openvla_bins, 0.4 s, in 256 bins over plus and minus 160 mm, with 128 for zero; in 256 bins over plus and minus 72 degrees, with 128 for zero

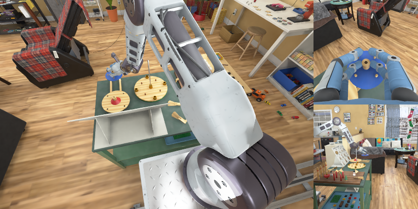R -299 -230 822, -73 -7 68, 52 -71 48, 12, tips 18 -14 147, 18 14 147, -18 17 148, -18 -16 148. Base. Camera 703, 0 -57 -82

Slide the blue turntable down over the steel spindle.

159 87 61 128 127 125 24 128 128 128 128 128 128 128 127 127 128 129 127 128 128 128
